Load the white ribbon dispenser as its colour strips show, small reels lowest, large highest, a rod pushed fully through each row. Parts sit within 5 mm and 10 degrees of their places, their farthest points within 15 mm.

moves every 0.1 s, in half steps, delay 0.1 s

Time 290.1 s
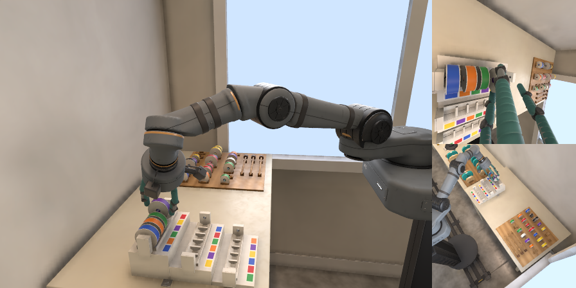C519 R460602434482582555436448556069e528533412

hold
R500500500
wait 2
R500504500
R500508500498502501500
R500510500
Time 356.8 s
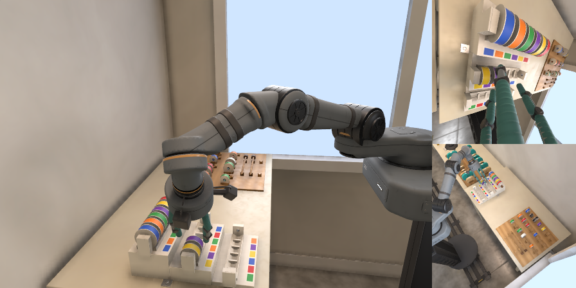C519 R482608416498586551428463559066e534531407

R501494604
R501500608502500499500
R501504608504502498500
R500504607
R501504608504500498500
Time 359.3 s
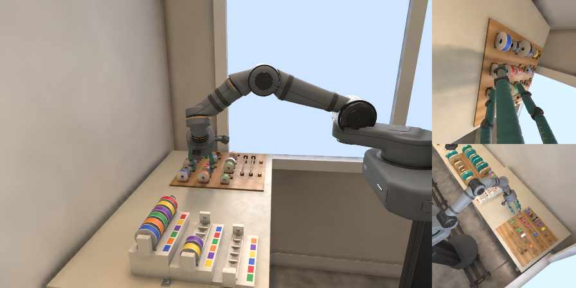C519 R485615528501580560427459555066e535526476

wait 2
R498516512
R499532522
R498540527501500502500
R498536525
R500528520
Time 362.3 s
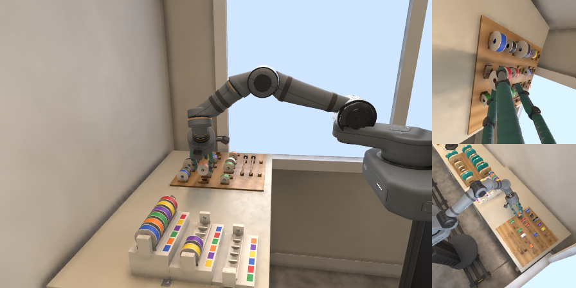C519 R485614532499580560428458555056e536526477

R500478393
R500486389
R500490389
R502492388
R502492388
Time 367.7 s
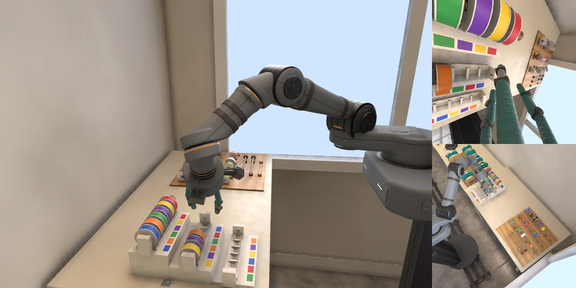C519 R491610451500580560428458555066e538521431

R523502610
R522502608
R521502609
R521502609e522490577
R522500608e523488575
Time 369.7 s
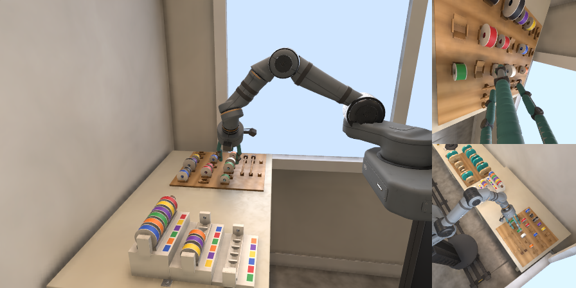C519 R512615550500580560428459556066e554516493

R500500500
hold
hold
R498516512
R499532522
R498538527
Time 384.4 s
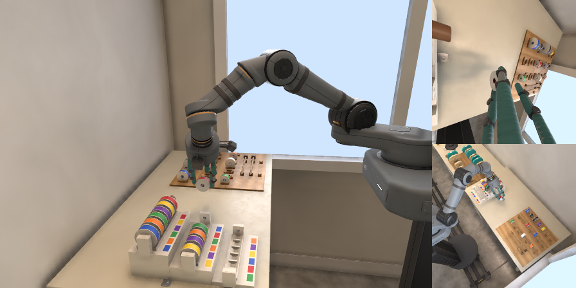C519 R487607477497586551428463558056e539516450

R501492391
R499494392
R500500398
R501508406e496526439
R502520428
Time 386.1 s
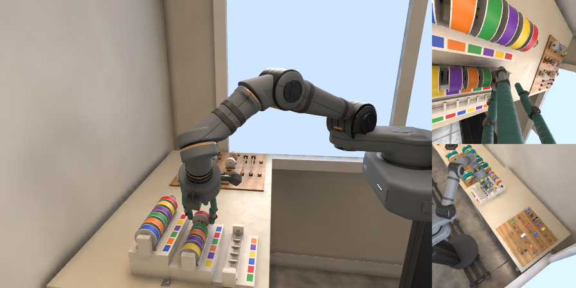C519 R487614435498586551428463558056e536526422

R500510500
R500512500
R500512500
R500514500
R500514500
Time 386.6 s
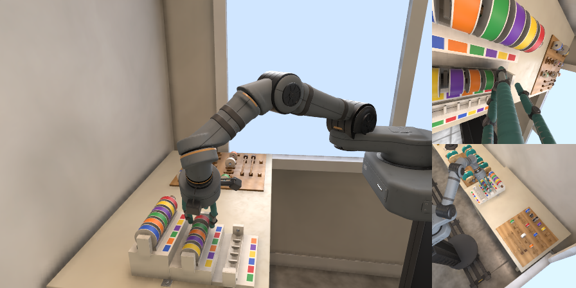C519 R487617435498586551428463558056e535528422

R500510500
hold
hold
R500500500500500500510
hold
hold
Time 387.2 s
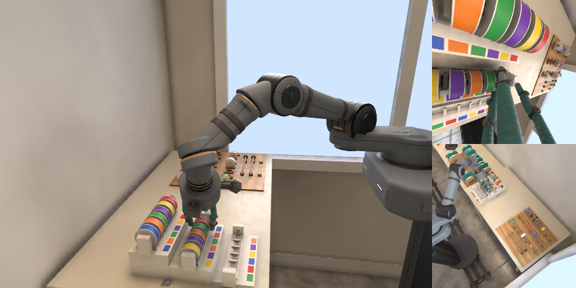C519 R486618435498586551428463558059e535529422

hold
R501496497
R501480491
R500464485
R498456496
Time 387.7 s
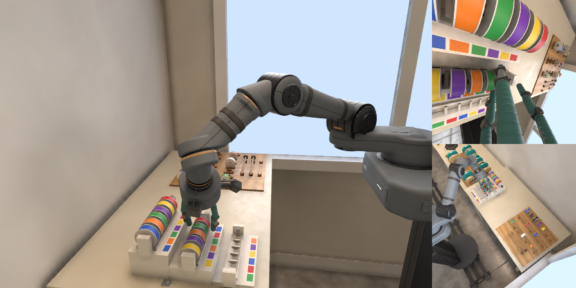C519 R487615434498586551428463559066e536526421

R495458519
R487472560501500502500
R480488591
R477498603500500504500
R478504605501500506500
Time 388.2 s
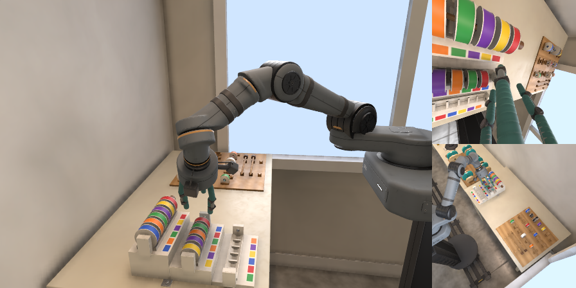C519 R484608448496586551428462558066e536521432

R477504603501500506500
R477506603502500506500e501504567
R477506603503500507500e500508565
R477506603501500508500
R477506603501500508500
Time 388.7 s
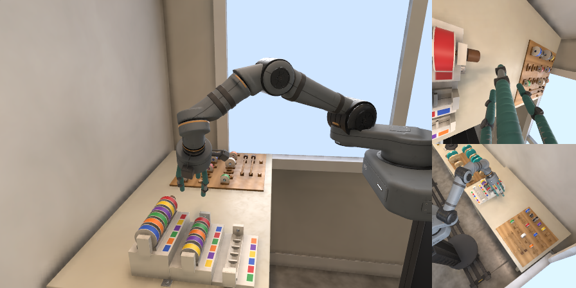C519 R478609476491585553431457558066e536521451

R477508603501500508500
R477506603501500508500
R477504603501500508500
R477506603501498508500
R476510602501498506500
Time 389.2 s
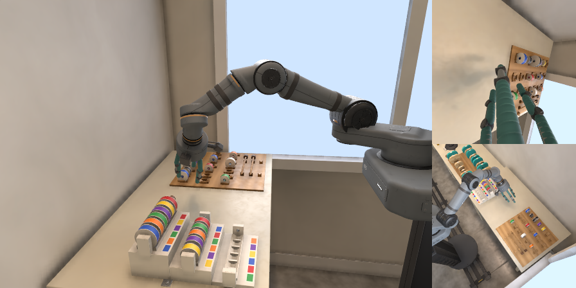C519 R472611505486583554434452558066e535524467

R478510596501500506500
R480510585502500506500
R482510571
R486512554
R490510537501500502500
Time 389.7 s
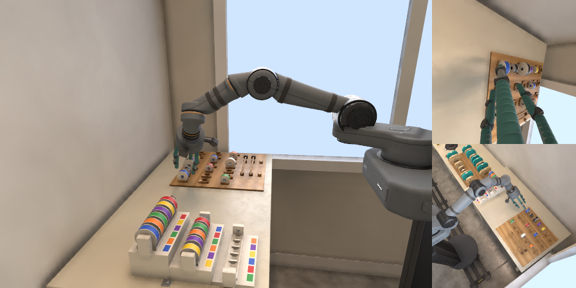C519 R467614529483582554436449557066e533532479

R493506525
hold
R497500503
hold
hold
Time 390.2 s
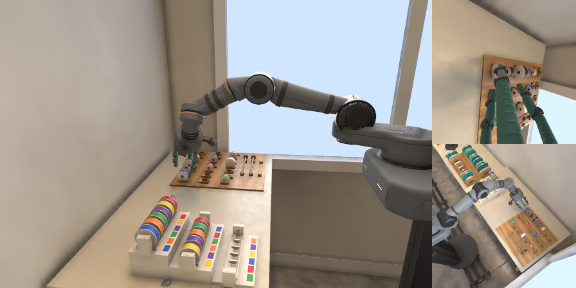C519 R466615533482582555436448557066e533534481

hold
R498516510
R493532520500498500500
R491538524
R490534522
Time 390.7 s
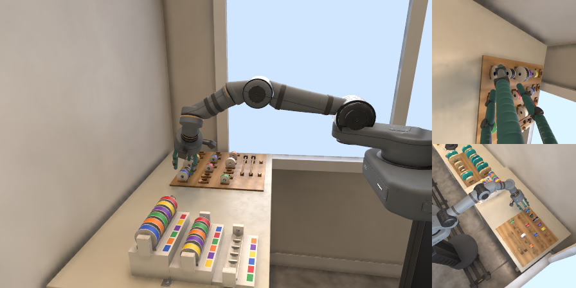C519 R465620537482582554436448556066e531539483

R493528518
R495522513
R496514511
R497510508
hold
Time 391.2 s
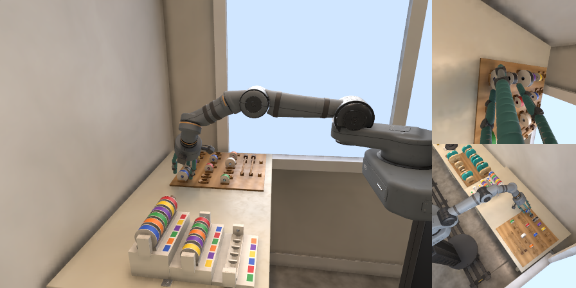C519 R464626540482582554436448556066e530545484

hold
R500500500500500500486
hold
hold
R498500501
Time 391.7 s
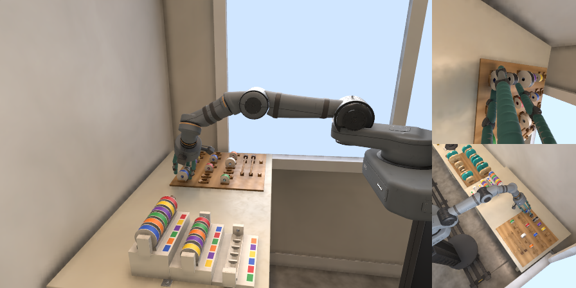C519 R464626540482582554436448556057e530546484

hold
hold
R500500500500500500494
hold
hold
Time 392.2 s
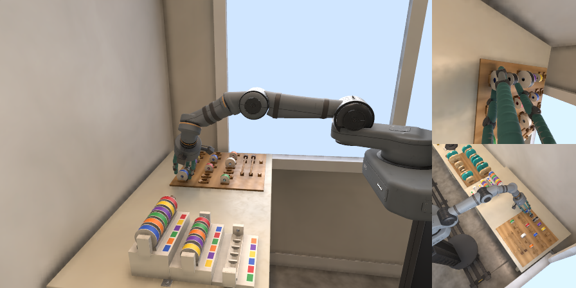C519 R463626540482582554436448556056e530546484

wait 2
R500482500
R500460500
R503446492
R507444480e512456493
R515452448499500498500
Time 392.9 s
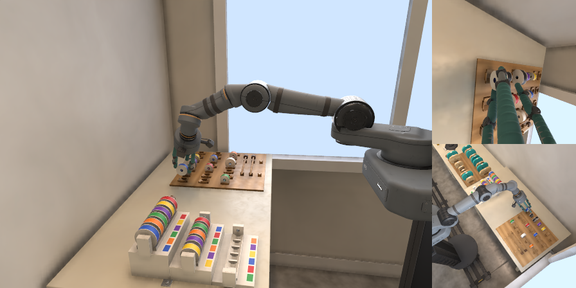C519 R464616538482582554436448556056e532538483

R523462421500500496500
R526470404499502494500
R526478399499502492500
R528484399499502492500
R528486399499500492500
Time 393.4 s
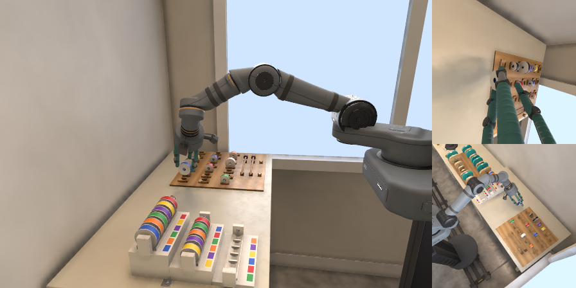C519 R470608514485583554434451557056e535524470

R528486397499500492500
R528486397499502492500
R526486398499502492500
R526484398499500492500e505488441
R526484399499500492500e507494445
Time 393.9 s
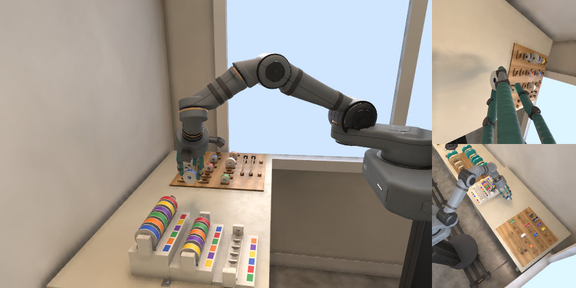C519 R477604486491584553430456557056e537518454

R526484399497502493500e507492445
R526486398497502493500
R528488397499500494500
R526490399499500494500
R525496402499500494500
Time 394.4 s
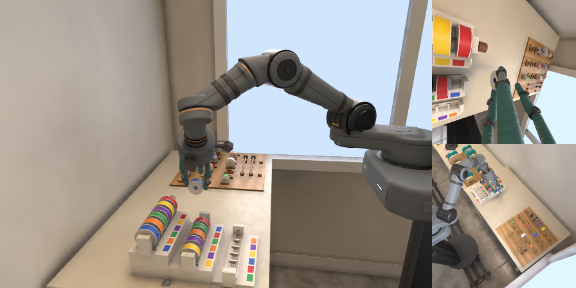C519 R484600458496586552428461558056e539516438

R522514414
R518532431
R512544456499500498500
R507548480
R501540493
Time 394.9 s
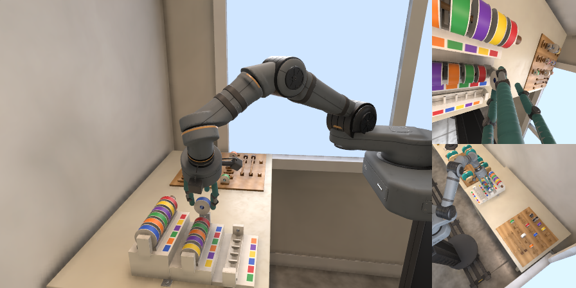C519 R488608442498585552427463558056e537521427

R500526500
R500512500
R500504500
hold
hold
hold
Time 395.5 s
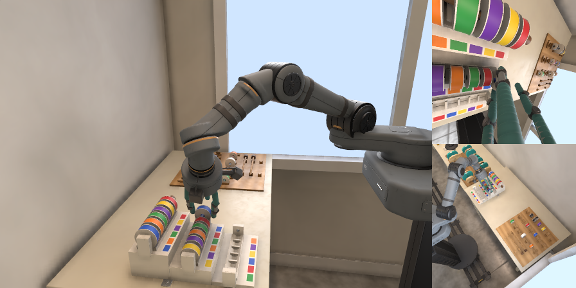C519 R488612442498586551427463558056e537523427

R500504500
R501508502
R501510502
R501510502
R500512500
R500514500
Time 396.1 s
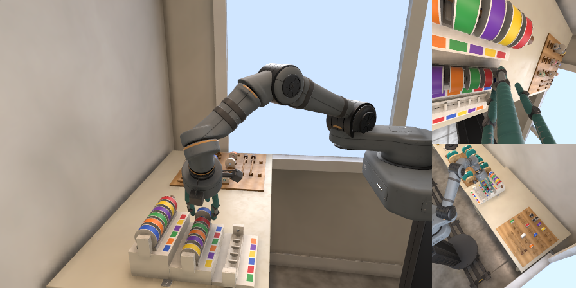C519 R488614442498586551427463558056e536524427

R500514500
R500514500
hold
hold
R500500500
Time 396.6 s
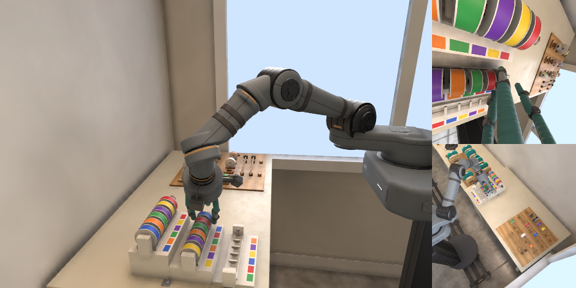C519 R488617442498586551427463558056e536526426

hold
R500500500500500500510
hold
hold
hold
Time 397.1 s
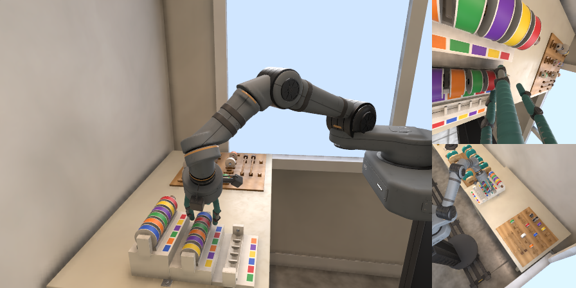C519 R488618442498586551427463558066e536526426

R499498498
R501480491
R503464486
R509462507
R517472540498500501500
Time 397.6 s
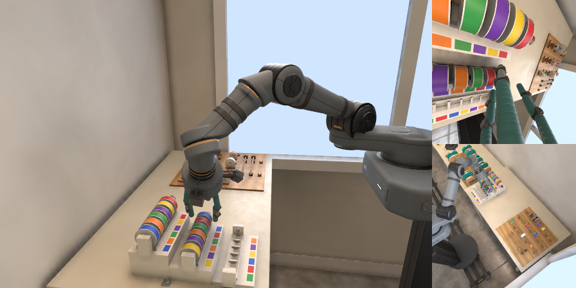C519 R489612441498586551427463558066e538522426

R528486575496500502500
R536498593495500504500e539466581
R539504601493498505500
R539504601491498504468
R539506601491498504500
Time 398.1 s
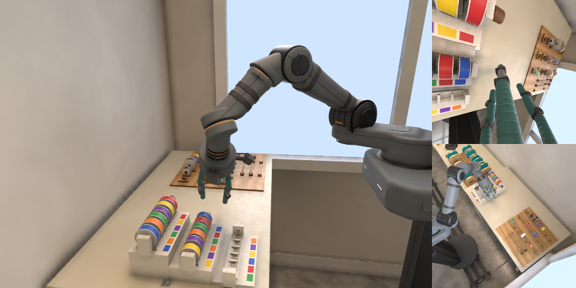C519 R498610465493588547428463559065e548511447

R537506602491498504500
R539506601492498506500
R538506599492498506500
R538506599490498507500
R536506600490498507500
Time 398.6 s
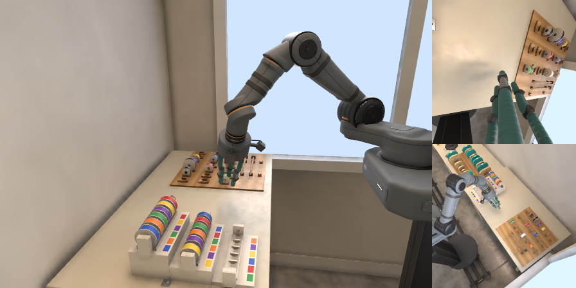C519 R509612493487591539429464560034e561504469

R539506601490498507500
R539506601488496507500
R539506601488496507500
R538506599490498507500
R538506599490498507500
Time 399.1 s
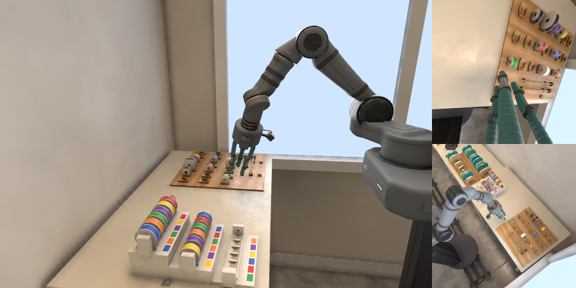C519 R520614520479593529430465562034e573501490

R536506600488496507500
R536506600488496507500e537504576
R536506600491498508500e545518574
R536506600491498508500e553526573
R538506599490496507500
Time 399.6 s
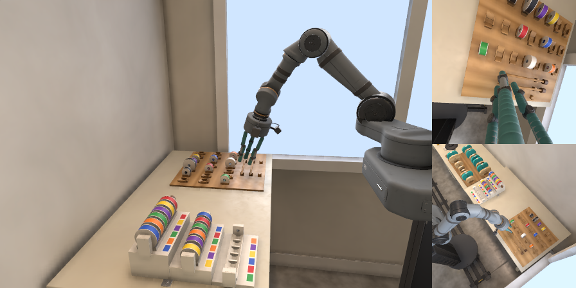C519 R530616548472594519431466564034e585504511

R535506598490494507500
R535506598492496508500
R536506600492496508500
R536508600494496507500
R534510594494498507500
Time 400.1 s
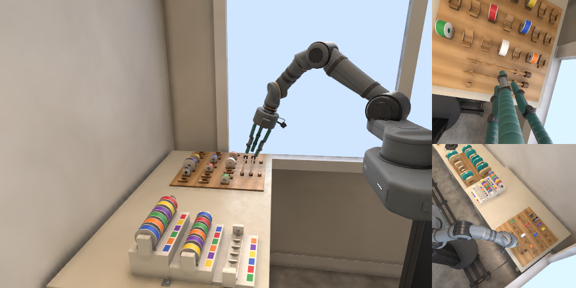C519 R541618575466594510430468564034e596515529

R530512585495498504500
R526512571497498503500
R520512557
R513508540501500502500
R508506525
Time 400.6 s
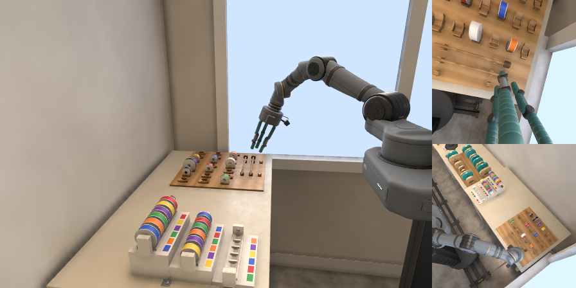C519 R548621592463593506430468564034e600527541

R503504512
R500502504
hold
hold
hold
R493518505
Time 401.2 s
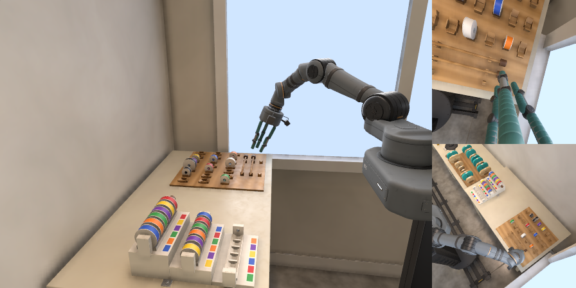C519 R549621594463593507431468564034e600528542

R486538508
R483542507
R486532504
R492522501
R496514502
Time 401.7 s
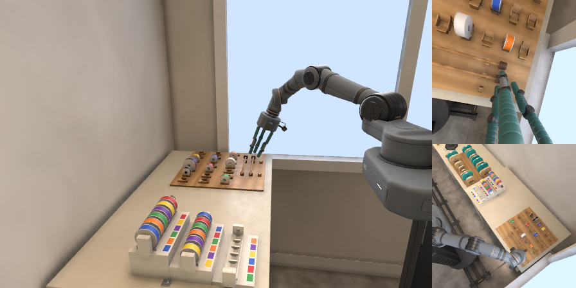C519 R545629595463593507430468564034e597536544

R496508502
hold
hold
R500500500500500500485
hold
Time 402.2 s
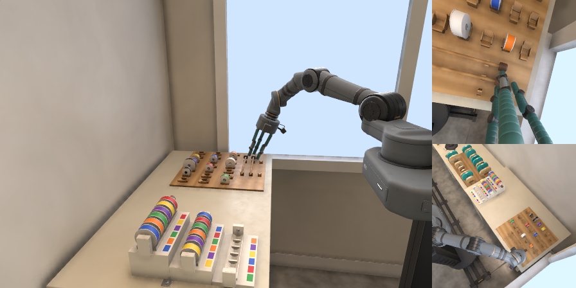C519 R545631596463593507431468564034e597537544

hold
hold
hold
hold
R498498501500500500492
hold
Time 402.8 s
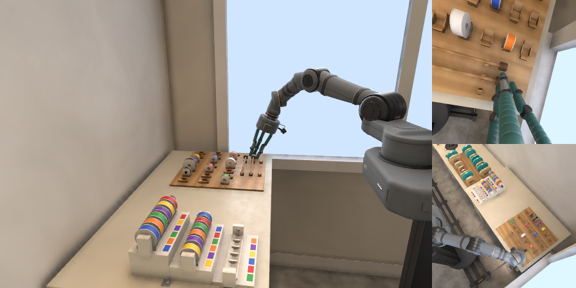C519 R545631596464593507431468564026e596537544

hold
hold
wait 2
R498480501
R497460499
R496454486
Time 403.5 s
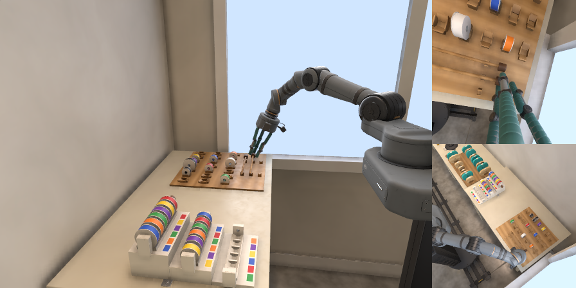C519 R545627596463593507431468564025e597534543

R490456472
R474466444498500496500
R462480416499500494500
R455490404499500492500
R456494403499500492500
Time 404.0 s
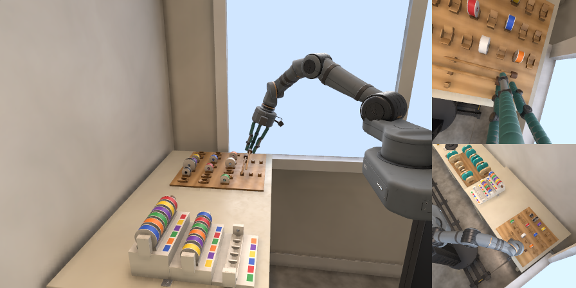C519 R537619579466594507430470565025e592520533

R457496405497500493500e463470450
R455496406496500491500e463476449
R455496404498500490500e456478447
R455496404498498490500e455484450
R455496404498498490500e454484448
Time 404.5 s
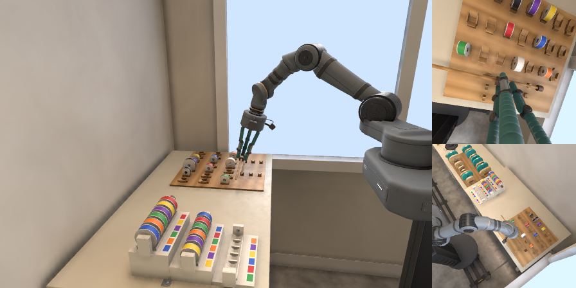C519 R524618553474596506428477565025e581513519

R457496405498500490500
R455498406498500490500
R455498404496500491500
R453498407497500493500
R456498408499500492500
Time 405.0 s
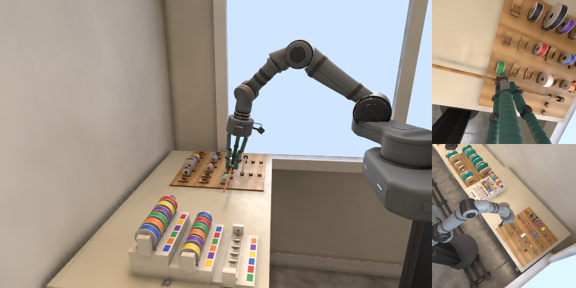C519 R511617527482598503426484566025e568510504

R458502413499500494500
R462506421498500496500
R470508435498500496500
R476508449
R485506465
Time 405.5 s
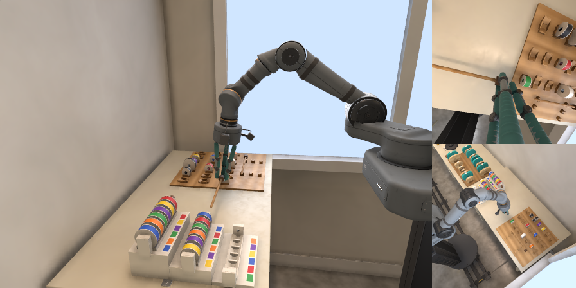C519 R501618508487599503426488566025e558511493

R491506478
R495504489
hold
hold
hold
hold
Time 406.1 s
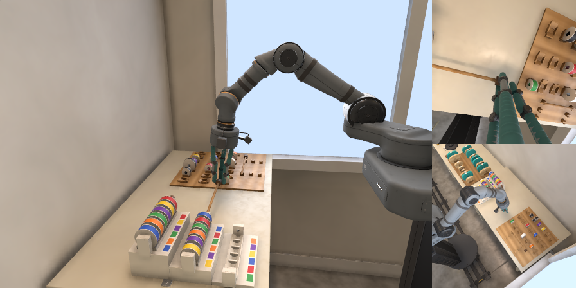C519 R500619504486599502426488566025e556512491

R498502490
R496504480498500501500
R495504478
R497502482
R497500484
R497498482
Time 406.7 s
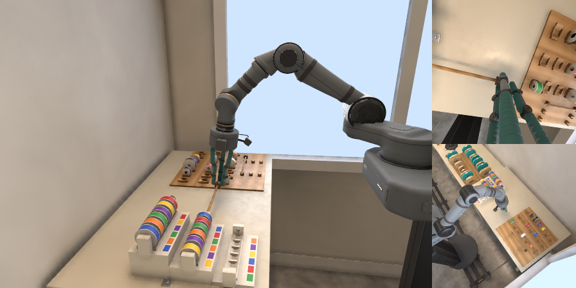C519 R499620500486599502426488566025e555512488

R494500472
R493500457
R488500442
R487498429e491502463
R487498423e492504460
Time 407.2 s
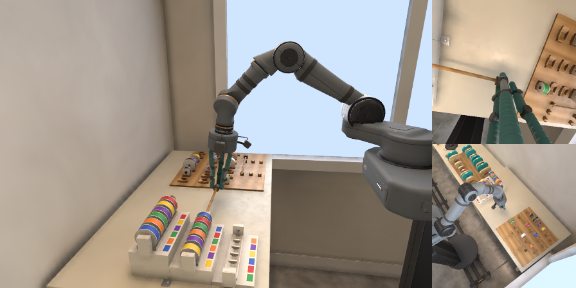C519 R497620491486599502426488566025e554511482

R486498421
R485498419
R486498421
R486498428
R488498438
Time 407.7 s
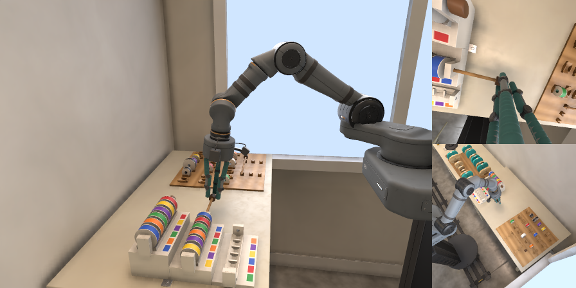C519 R494619473486599503426488566025e551512471

R490498452
R494498466
R497498477
R498498486
hold
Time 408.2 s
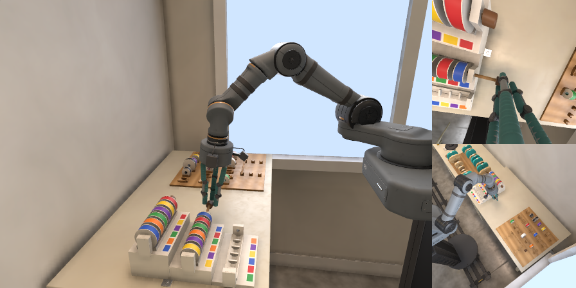C519 R492619465486599502426488566025e550512467

hold
hold
R494496472
R490496452
R489496439
